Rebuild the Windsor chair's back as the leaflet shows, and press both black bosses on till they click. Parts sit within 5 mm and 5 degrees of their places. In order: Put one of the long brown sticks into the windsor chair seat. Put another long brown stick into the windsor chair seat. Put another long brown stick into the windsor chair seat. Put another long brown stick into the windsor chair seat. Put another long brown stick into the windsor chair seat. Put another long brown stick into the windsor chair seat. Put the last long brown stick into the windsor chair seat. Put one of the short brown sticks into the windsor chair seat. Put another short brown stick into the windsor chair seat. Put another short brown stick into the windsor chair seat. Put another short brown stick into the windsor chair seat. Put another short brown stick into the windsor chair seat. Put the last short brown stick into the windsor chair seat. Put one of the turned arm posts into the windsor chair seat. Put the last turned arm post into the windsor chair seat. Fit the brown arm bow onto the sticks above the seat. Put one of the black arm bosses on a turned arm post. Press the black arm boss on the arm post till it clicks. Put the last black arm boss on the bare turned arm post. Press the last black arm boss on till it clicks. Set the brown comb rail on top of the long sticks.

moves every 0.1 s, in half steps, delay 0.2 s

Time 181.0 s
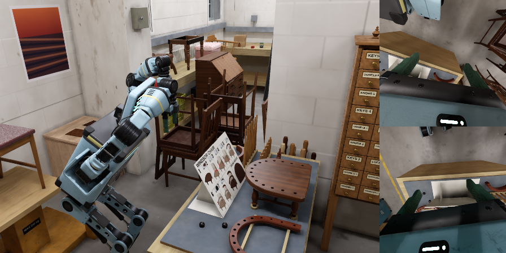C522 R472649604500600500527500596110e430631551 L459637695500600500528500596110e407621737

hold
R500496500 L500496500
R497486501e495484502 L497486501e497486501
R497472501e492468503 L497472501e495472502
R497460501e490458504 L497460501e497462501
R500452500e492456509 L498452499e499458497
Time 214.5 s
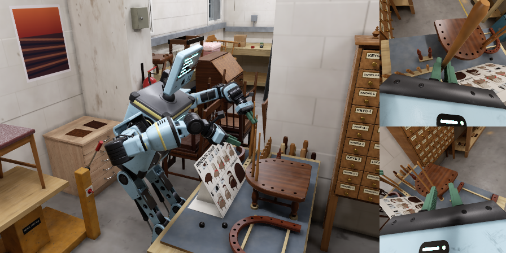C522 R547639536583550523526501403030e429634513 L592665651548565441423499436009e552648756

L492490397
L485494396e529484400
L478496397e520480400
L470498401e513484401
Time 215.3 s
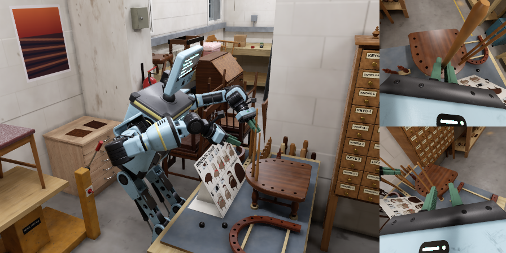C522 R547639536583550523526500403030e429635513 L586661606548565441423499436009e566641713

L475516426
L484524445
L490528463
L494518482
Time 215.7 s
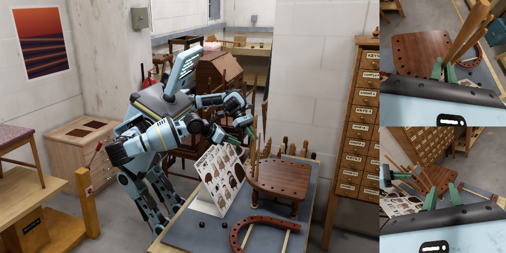C522 R547638536583550523526501403030e429635513 L579664585548565442423499436009e564641691

hold
hold
hold
hold
hold
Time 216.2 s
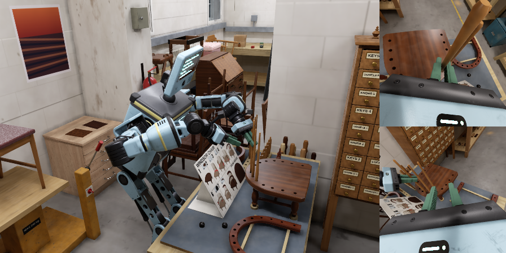C522 R547638536583550523526501403030e429635513 L578667582548565441423499436009e564642689

hold
L502502501500498500500
L504506502502498501500
L503510499
L501512498
L500512500e500500500
L500510500e500496504
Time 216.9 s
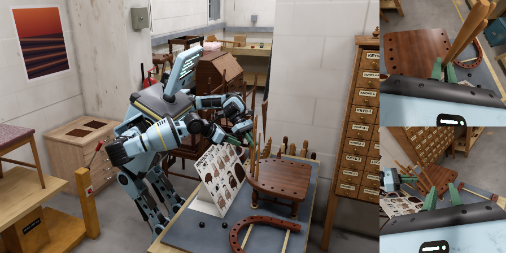C522 R547639536583550523526501403030e429635513 L579668582548566442424500435009e564643689

L500510500e501504503
L500512500e501508498
L500512500
L500510500
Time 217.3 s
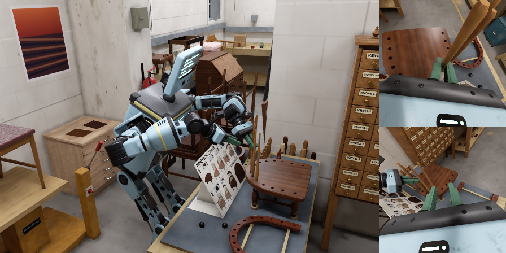C522 R547639536583550523526501403030e429635513 L579670582548566442424500435009e564643689

L499512502
L499512502
L500508500
hold
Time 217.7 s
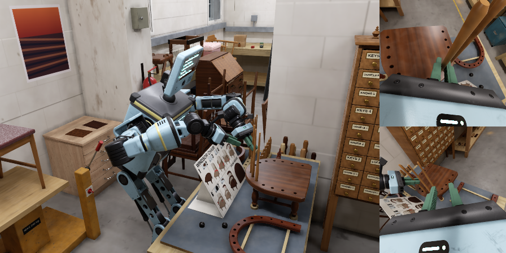C522 R547638536583550523526501403030e429635513 L579673582549566442424500435009e564645689

L500502500
hold
hold
L500502500500500500515
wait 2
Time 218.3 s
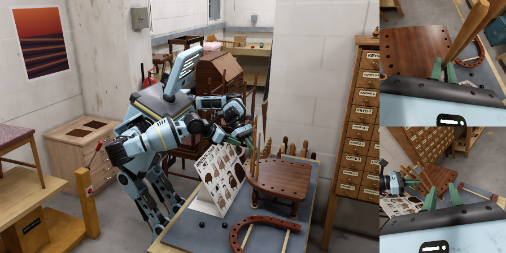C522 R547638536583550523526501403030e429635513 L579674582549566442424500435009e564645689

hold
L494494508
L481482525
L475476548
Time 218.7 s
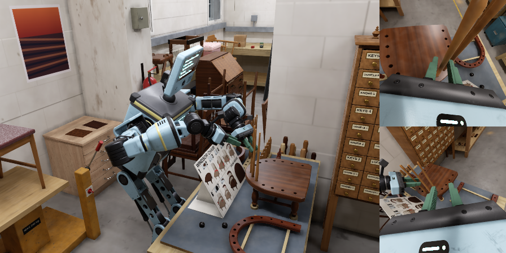C522 R547639536583550523526501403030e429635513 L578674582549566442424500435024e564645689

L478480573
L487488592e511490587
L498496603
L504500608
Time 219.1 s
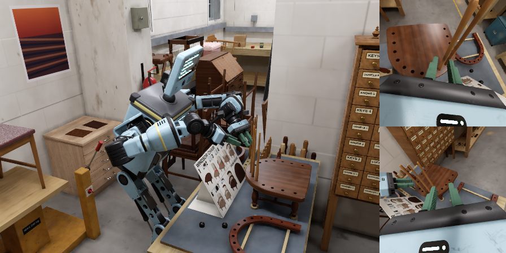C522 R547638536583550523526501403030e429635513 L574670592549565442424500435024e566644698

L506504609
L506504609e485506613
L507504607e476506614
L504504608e466508612
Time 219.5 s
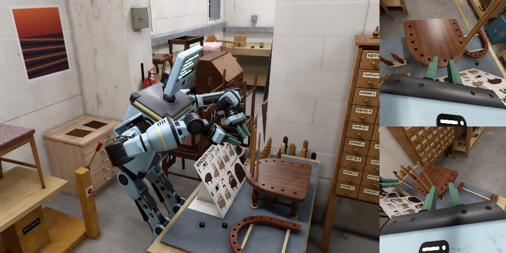C522 R548639536583550523526501403030e429635513 L574669618549565442424500435024e565645727

L504504608e456512614
L505502606e445512614
L507502607e434512611
L507508607e423516606
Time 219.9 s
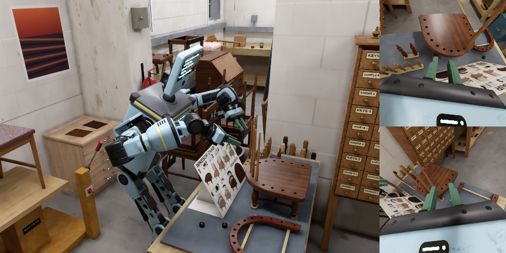C522 R547638536583550523526501403030e429635513 L575670642549565442424500435024e555647752

L509514606e411516602
L515528598e409516587
L523544584499500502500
L530560567
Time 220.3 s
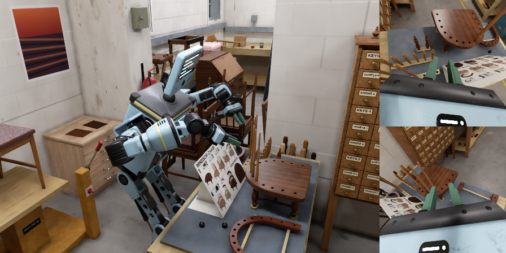C522 R547639536583550523526501403030e429635513 L576671663549565442424500436024e541650770

L535572552
L537580540
L536582533
L532574527
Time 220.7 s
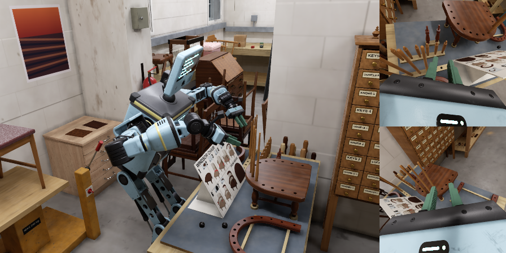C522 R547638536583550523526501403030e429635513 L583686680548565442424499436024e525653782

L526558522
L518538514
L508516506
hold
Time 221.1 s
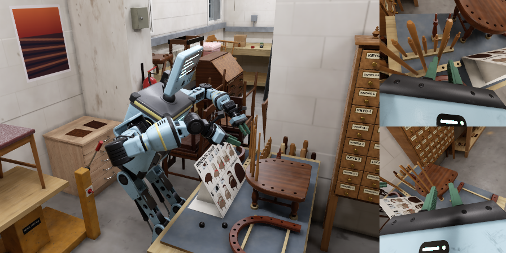C522 R547639536583550523526501403030e429635513 L589701685548566442424499436024e523654783

hold
hold
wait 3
L509510489
L520522478
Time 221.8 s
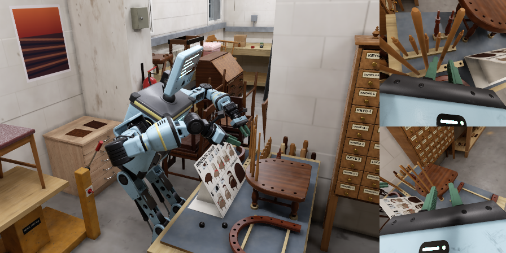C522 R547638536583550523526501403030e429635513 L589702686549566442424500435024e524654783

L524526473
L524524475
L513514484500498500500
L504504495
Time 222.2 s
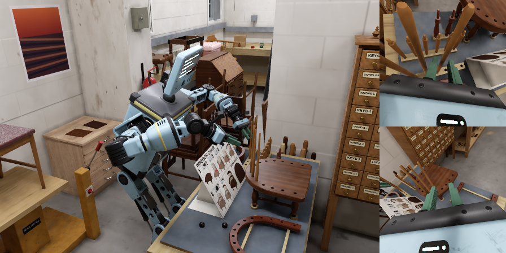C522 R548639536583550523526501403030e429635513 L593706682548566442424499436024e529656780

hold
L499500502500500500476
L500500500
hold
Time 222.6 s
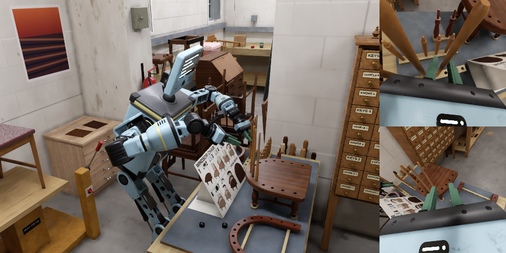C522 R547638536583550523526501403030e429635513 L595707680549566443424499435023e531657778

hold
hold
hold
L500476500
L500452500
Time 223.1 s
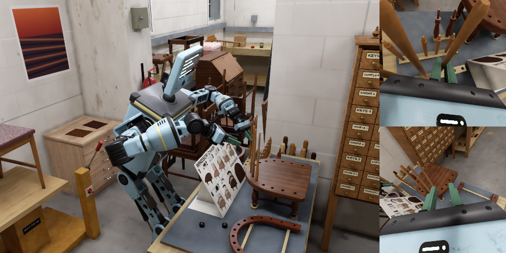C522 R547638536583550523526501403030e429635513 L595707680549566443424500435009e531657778

L500432494
L503416484
L505408472
L507406464500502500500e534482475
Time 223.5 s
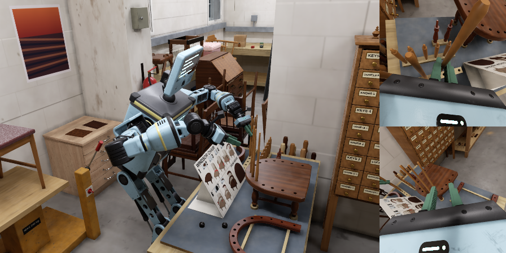C522 R547638536583550523526501403030e429635513 L595696679549566442424499435009e531656778

L506406459e539474469
L503406456
L499418441
L498436423499500497500
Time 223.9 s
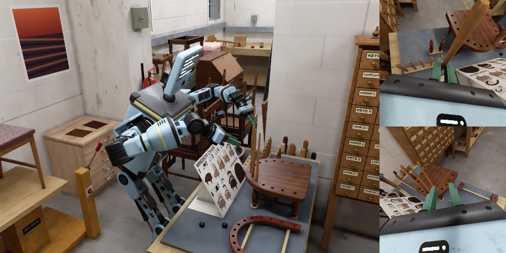C522 R547639536583550523526501403030e429635513 L596672669548566442424499436009e540650771

L493460408
L487480401500500500500e558480420
L486490399e552478413
L485494396e547480409
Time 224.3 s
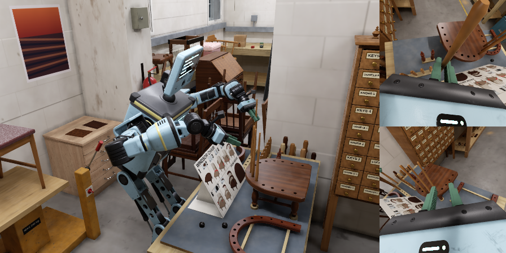C522 R548639536583550523526501403030e429635513 L595663650548565442423499436009e553646755

L485496398e540484404
L482498399e533486406
L476496398e526482402
L470496401
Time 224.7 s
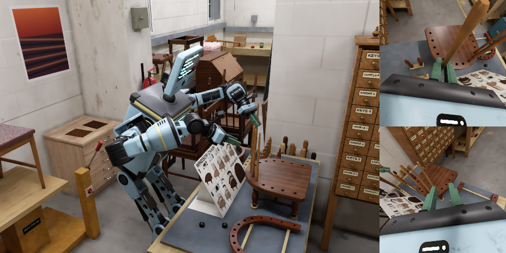C522 R548639536583550523526501403030e429635513 L592662630548565442423499436009e561642740

L466496401
L466500405
L469504413
L475514426e497494429
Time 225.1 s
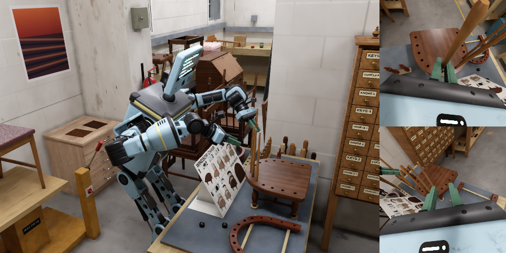C522 R548639536583550523526501403030e429635513 L586661608548566442423499436009e566639718

L482522445
L489524465
L496516483
hold
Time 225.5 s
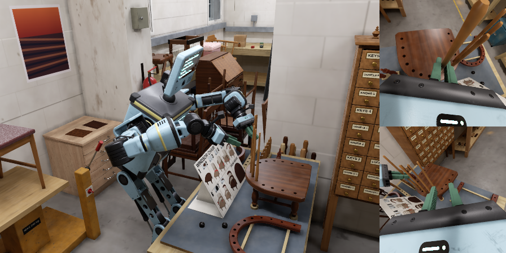C522 R547638536583550523526501403030e429635513 L581665592548565442424499436009e565639700

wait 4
L500500500
hold
hold
L500502500
L500508500
L500512500501500498500
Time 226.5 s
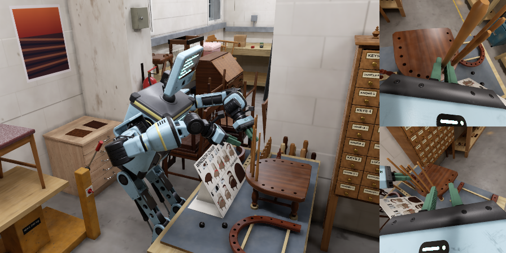C522 R547639536583550523526501403030e429635513 L581666592548565442423499436009e565640699

L500510500
L498510499
L500510500
L500510500
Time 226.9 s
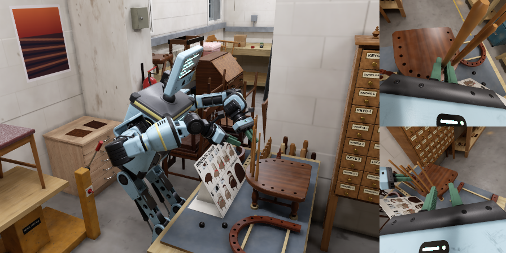C522 R547639536583550523526501403030e429635513 L581668592549565442423500436009e566641699

L500512500
L500512500
L500512500
L500512500
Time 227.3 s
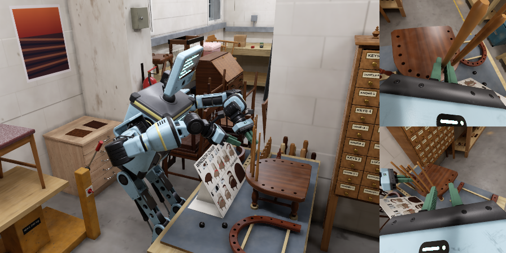C522 R547638536583550523526501403030e429635513 L581671592549565442423500436009e566642699

L500510500
L500508500
hold
hold
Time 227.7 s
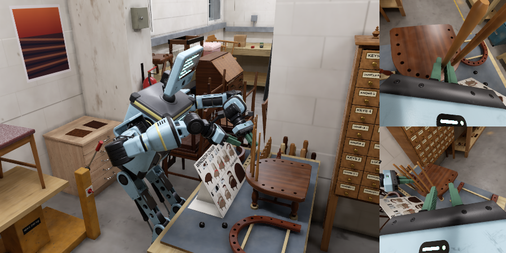C522 R547638536583550523526501403030e429635513 L581673592549565442423500436009e566644699

hold
L500504500
L500510500
L500514500
L500500500
hold
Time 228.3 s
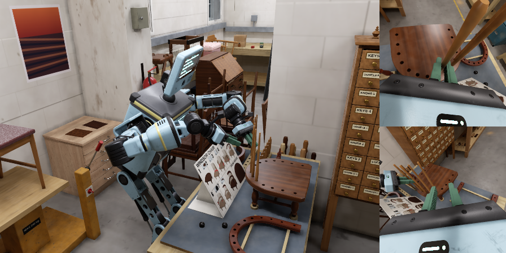C522 R547638536583550523526500403030e429635513 L581674592549565442423500436009e566644699

hold
hold
hold
hold
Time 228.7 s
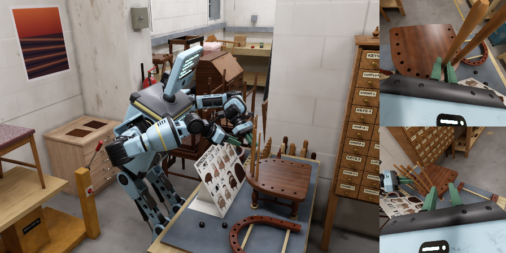C522 R548639536583550523526501403030e429635513 L581674592549565442423500436009e566644699

L501500498499500502515
hold
hold
hold
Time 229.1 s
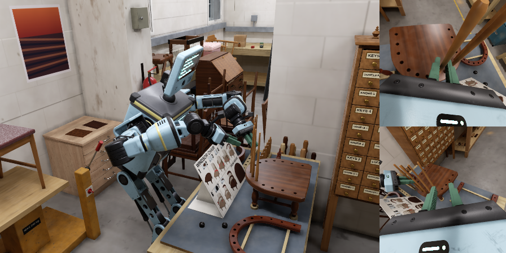C522 R547638536583550523526501403030e429635513 L581674592548565442424499436024e566644699

L498498506
L486488518
L476478537
L477476564
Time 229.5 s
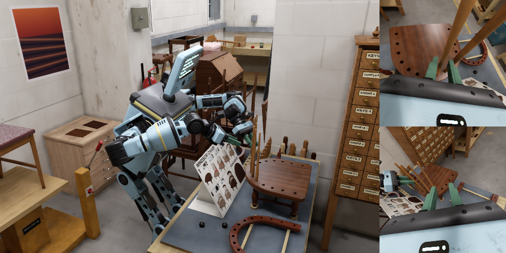C522 R547639536583550523526501403030e429635513 L581673593548565442423499436024e566644700

L486482585
L497494601502500501500e496494596
L505500606e490500606
L509502608e482508614
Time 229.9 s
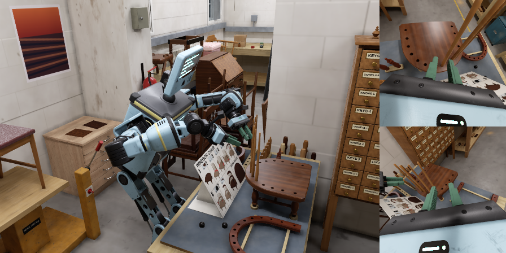C522 R547639536583550523526501403030e429635513 L576669610549565442424499436024e566642717

L509502608e473512615
L509504608e463510613
L509506608
L511502609
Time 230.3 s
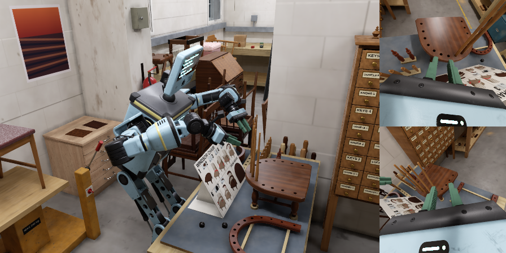C522 R547638536583550523526501403030e429635513 L577669631548565442423499436024e562644736

L509502606
L508504605
L509504606
L514510606
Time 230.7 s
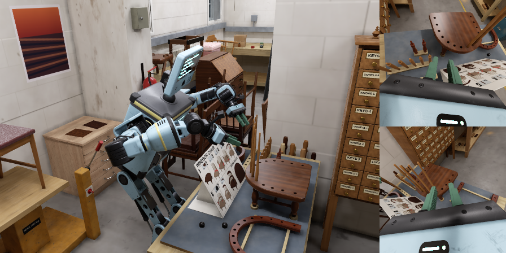C522 R547638536583550523526501403030e429635513 L579670655548565442423499436024e550647760

L516522600
L521538589
L527554574501500503500
L533568555
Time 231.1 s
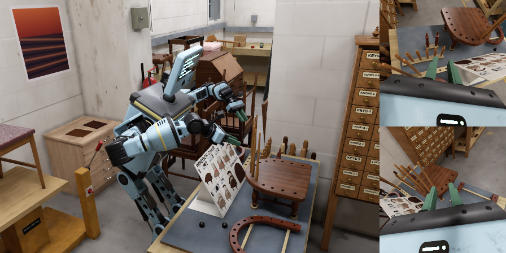C522 R547638536583550523526501403030e429635513 L582674680548565442423499436024e525652782

L538578544
L539582536
L537578531
L528564525
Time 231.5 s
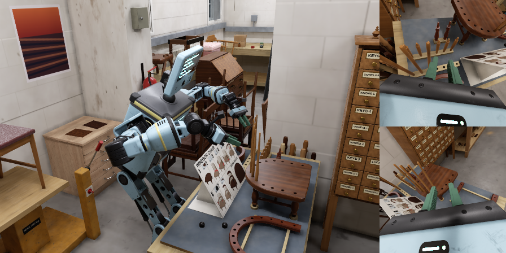C522 R547639536583550523526501403030e429635513 L589688690548566442423499436024e519653785

L519546517
L509524508
hold
hold
